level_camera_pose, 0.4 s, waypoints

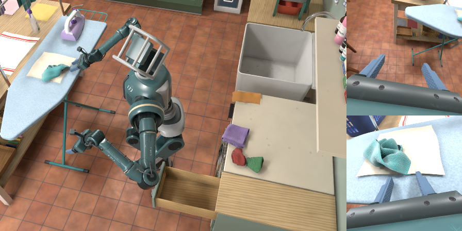R -651 1563 1619, -85 52 5, 5 0 100, 54. L -482 1409 918, -68 67 29, 39 0 92, 90. Base. Camera 2458, 0 79 61, 100 0 0
R337891655415552505505500600054 L380852480432567529539500592090 B500500500

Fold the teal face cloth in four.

R329891655
